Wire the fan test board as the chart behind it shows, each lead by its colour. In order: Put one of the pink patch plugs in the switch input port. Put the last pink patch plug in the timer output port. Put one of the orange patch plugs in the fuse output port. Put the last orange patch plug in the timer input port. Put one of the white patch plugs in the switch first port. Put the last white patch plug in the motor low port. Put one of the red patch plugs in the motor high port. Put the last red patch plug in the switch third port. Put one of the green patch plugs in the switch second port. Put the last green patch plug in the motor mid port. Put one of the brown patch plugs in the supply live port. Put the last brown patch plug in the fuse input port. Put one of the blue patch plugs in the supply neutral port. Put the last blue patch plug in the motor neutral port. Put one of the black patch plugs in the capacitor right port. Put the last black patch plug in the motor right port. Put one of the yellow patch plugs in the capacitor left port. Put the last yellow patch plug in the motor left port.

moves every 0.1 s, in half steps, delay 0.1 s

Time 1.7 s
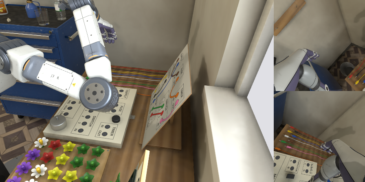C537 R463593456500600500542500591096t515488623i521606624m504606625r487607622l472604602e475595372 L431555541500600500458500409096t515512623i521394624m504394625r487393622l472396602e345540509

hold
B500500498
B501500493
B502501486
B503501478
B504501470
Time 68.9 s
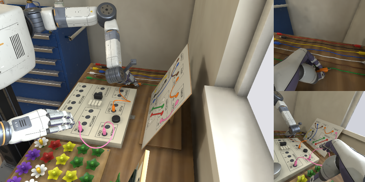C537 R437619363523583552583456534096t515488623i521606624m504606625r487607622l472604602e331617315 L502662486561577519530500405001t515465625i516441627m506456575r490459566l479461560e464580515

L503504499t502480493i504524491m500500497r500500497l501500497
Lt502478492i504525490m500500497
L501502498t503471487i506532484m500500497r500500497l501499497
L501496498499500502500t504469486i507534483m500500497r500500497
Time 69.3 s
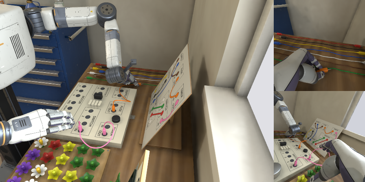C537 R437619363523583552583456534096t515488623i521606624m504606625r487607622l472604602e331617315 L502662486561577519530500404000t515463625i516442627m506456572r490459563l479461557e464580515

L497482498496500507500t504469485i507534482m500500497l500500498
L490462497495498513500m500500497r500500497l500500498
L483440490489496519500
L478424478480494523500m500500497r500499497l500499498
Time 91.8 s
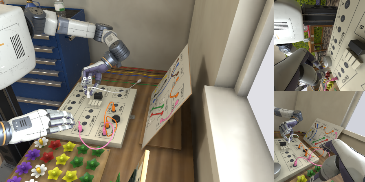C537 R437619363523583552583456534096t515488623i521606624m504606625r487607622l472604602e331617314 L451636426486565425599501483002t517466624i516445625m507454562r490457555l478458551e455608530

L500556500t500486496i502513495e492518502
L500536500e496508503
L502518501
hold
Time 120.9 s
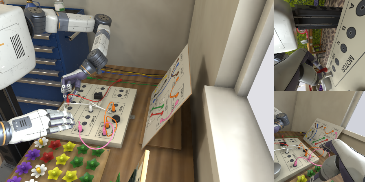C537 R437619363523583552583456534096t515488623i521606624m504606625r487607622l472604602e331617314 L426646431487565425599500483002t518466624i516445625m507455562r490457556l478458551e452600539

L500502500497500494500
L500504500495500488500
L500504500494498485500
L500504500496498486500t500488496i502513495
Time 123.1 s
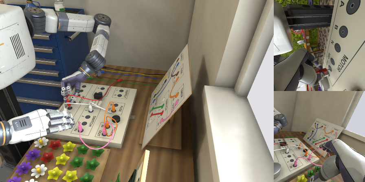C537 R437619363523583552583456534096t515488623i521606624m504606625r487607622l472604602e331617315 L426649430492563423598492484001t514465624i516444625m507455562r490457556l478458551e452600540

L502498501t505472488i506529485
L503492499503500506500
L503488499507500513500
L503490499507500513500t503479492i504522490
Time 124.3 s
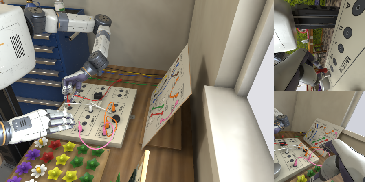C537 R437619363523583552583456534096t515488623i521606624m504606625r487607622l472604602e331617315 L427648431486564425599502484001t515466624i516444626m507455562r490456555l478458551e452601539

L500510500
L500510500
hold
L500504500
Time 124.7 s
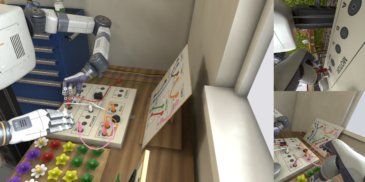C537 R437619363523583552583456534096t515488623i521606624m504606625r487607622l472604602e331617315 L427650431485563424599503483001t515466624i516444626m507455562r490456555l478458551e452603539

hold
Lt503486495i503515494
Lt503483494i503518492
L501504498t504478492i504522490
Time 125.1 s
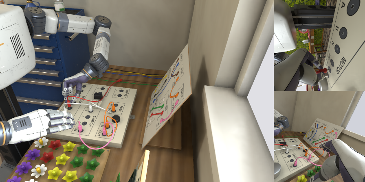C537 R437619363523583552583456534096t515488623i521606624m504606625r487607622l472604602e331617315 L427650431485563424599503483001t515466624i516444626m507455562r490456555l478458551e452603539

L501508498t504480493i504520491
L501510498502500505500t504478492i504522490
L503512499502500513500t504476490i505525488
L503512499502500517500t504473488i505527486
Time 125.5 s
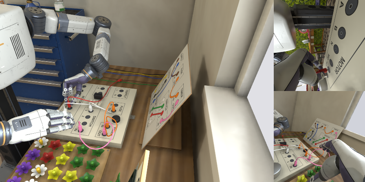C537 R437619363523583552583456534096t515488623i521606624m504606625r487607622l472604602e331617315 L427651430485563424599504483001t515466624i516445625m507455562r490456555l478458551e452603539

L503514499504500518500t505472487i505529485
L501512498503500515500
Lt508473488
hold
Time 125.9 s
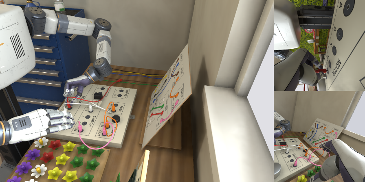C537 R437619363523583552583456534096t515488623i521606624m504606625r487607622l472604602e331617315 L427652431477562425597516483000t512464623i517444626m507455562r490456555l478458551e452606538

hold
L501506498t504486496i502516494
L501500498t500499500i500500501
L499494497503500499500t500502500i500498500e507486495
L498486495507502499500t500504499i500497499e511482492
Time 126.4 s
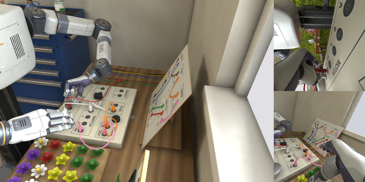C537 R437619363523583552583456534096t515488623i521606624m504606625r487607622l472604602e331617315 L427652431477562425597517484001t511464623i516443626m507455562r490456555l478458551e451607538

L499478493509502500500t500504500i500497499e513482485
L499476493509502500500t500498500i500502500
L501482494507502499500t504498502i500502500m499502512r500503511l501503509
L500490496505500498500
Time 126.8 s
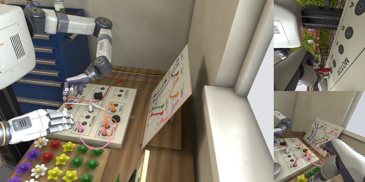C537 R437619363523583552583456534096t515488623i521606624m504606625r487607622l472604602e331617315 L427649430476566429597517483006t512468623i516440626m507455562r490456555l478458551e454603535

L501498498503500499500t503499500i500503498
L500502500502500501500t500495500i500506500
L500504500t500495500i500504500
L500504500t500498501i500498500
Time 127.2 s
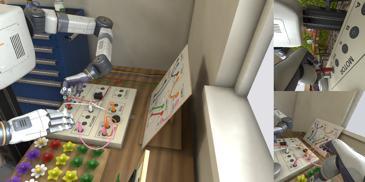C537 R437619363523583552583456534096t515488623i521606624m504606625r487607622l472604602e331617315 L427648429476568431597517483000t515465624i516444626m506457574r490460566l479461560e455602534

L502504501t501496498i501508496m500500499r500500499l500499499
L502506501t502484495i503517494m501500497r500500497l501500498
L503508499t503478492i504524490l501500497
L504510500t503478492i504523490m500500497r500500497l501500497
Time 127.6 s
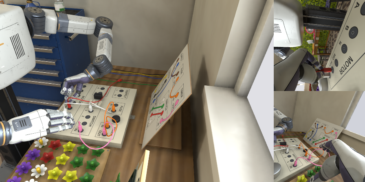C537 R437619363523583552583456534096t515488623i521606624m504606625r487607622l472604602e331617315 L427648429476568431597518484000t514463624i516446626m506457573r490459565l479461559e455602534

L504514500t504479492m500500497r500500497
L506518501i504524490m500500497r500500497l501500497
L507518499m500500497r500500497
L507514499
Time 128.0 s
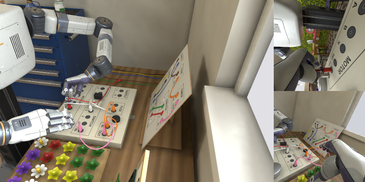C537 R437619363523583552583456534096t515488623i521606624m504606625r487607622l472604602e331617315 L427649429476568431597518483000t513461624i516446626m506457569r490460561l479461555e454603534

L506514501m500500497r500499497l500499498
L507514499
L507516499m500500497r500499498
L506516497m500499498r500499498l500499499
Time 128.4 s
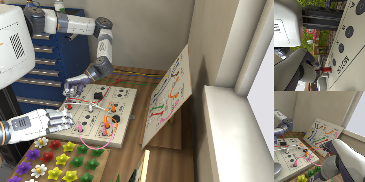C537 R437619363523583552583456534096t515488623i521606624m504606625r487607622l472604602e331617315 L427649429475568431597518483000t512459624i516444627m506457566r490459558l479460553e454603534

L505516498
L503516499
Lm500499499r499499499l500499499
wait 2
L503514499t504484494i504523491r500500501l500500501
L503512499t504495498i502510496m500501505r500500503l501501503
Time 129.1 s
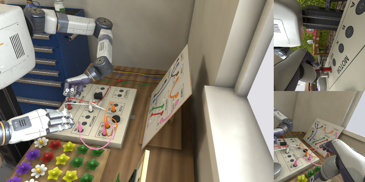C537 R437619363523583552583456534096t515488623i521606624m504606625r487607622l472604602e331617315 L427649429475568431597518483000t512459624i516444627m506455563r490458556l478458551e454604534

L503506499t503507500i500496498m500502508r500502508l501502507
L502498501t503505501i500497499m500500506r500501506l500502504
L502482505505500498500t503514501i499489499m500500503r500501503
L501464510509500496500t501512501i499489499m500500502r500500502l500500502e507466504
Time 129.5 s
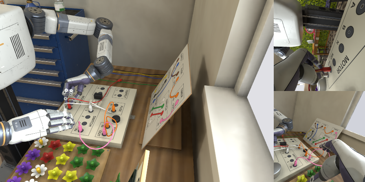C537 R437619363523583552583456534096t515488623i521606624m504606625r487607622l472604602e331617315 L428649429476568431597518484001t515465624i516441626m506456570r490459563l478461556e454604534

L505446512520500493500t500507500i499493500m500500502r500500502e515448494
L506434515532500488500m500500502r500500502e519432486
L510432524546502484500i500501501m500500502r500500502l501500501e523422476
L516440537554506482500l501500501e522418469
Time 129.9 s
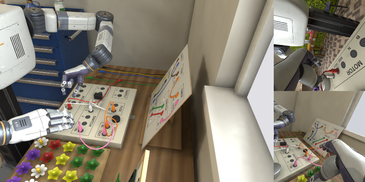C537 R437619363523583552583456534096t515488623i521606624m504606625r487607622l472604602e331617315 L429638433480580444598514486015t515474624i515432626m507456572r490459565l478460558e457594533

Re498500499 L527454559554512482500i500501500m500500502e515424474
L538470579549516482500e504438489
L547488600543520485500e494462510
L557496615537524487500e487472523
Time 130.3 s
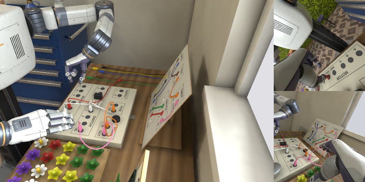C537 R437619363523583552583456534096t515488623i521606624m504606625r487607622l472604602e331617314 L435630447489597477598507481014t515474624i515433626m507457574r490459566l479461559e460579529

L565502617535526487500e485480531
L572504614533528486500e486482524
L577504608534528485500e489484519
L581506601533528482500e490472513
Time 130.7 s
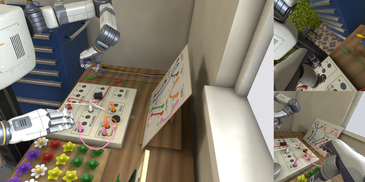C537 R437619363523583552583456534096t515488623i521606624m504606625r487607622l472604602e331616314 L449630471497600502594504465014t515474624i515433626m507456574r490459566l479461559e457574535

L583518581531526481500e498454492
L580534561530526480500e507448467
L571556533528524483500e518474451
L558570512522520485500e524508449
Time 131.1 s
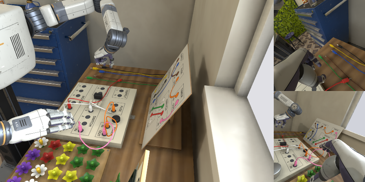C537 R437619363523583552583456534096t515488623i521606624m504606625r487607622l472604602e331616314 L466635487512597522587500450014t515474624i515433626m507456574r490459566l479461559e456566534

L539574504516514488500e523526455
L523566504512508491500e518526464
L511550504507504495500
L505530503504502497500
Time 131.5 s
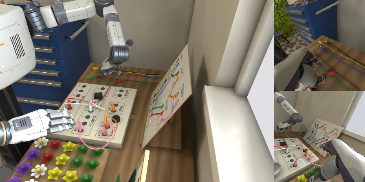C537 R437619363523583552583456534096t515488623i521606624m504606625r487607622l472604602e331616314 L474648489521592532582500443014t515474624i515433626m507456574r490459566l479461559e460569525

L501514503501500498500
hold
hold
hold
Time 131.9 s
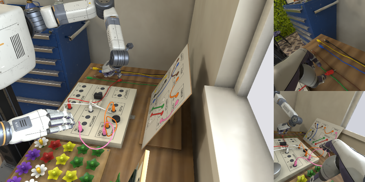C537 R437619363523583552583456534096t515488623i521606624m504606625r487607622l472604602e331616314 L474651489522592532582500443014t515474624i515433626m507457574r490459566l479461559e461571524

L503508502504498497500
L506516506507496495500
L510530510512494491500
L513538514515494490500
L511540513514494492500
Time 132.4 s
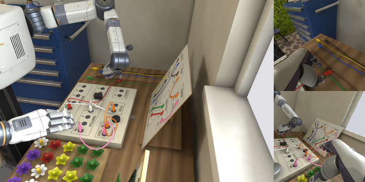C537 R437619363523583552583456534096t515488623i521606624m504606625r487607622l472604602e331616314 L475654490525589537583500445014t515474624i515433626m507456574r490459566l479461559e462573522

L509532509510496494500
L504522505
L501512503t500495500i500506500
L500508500
